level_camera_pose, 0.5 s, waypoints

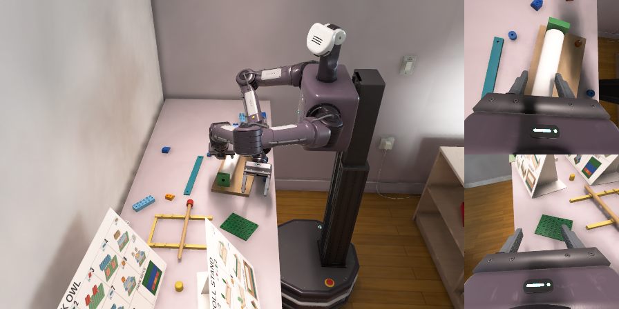R 82 1054 1154, -19 51 -84, -98 0 22, 80. L -41 1062 1406, 11 83 55, 99 -8 -8, 56. Base. Camera 1177, 0 60 80, 100 1 0
R520763539481551416402500522080 L490766602511583555599492492056 B500500500

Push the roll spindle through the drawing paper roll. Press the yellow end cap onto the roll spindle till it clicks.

R512765540477556421414526543055 L471766580510594534588476542056
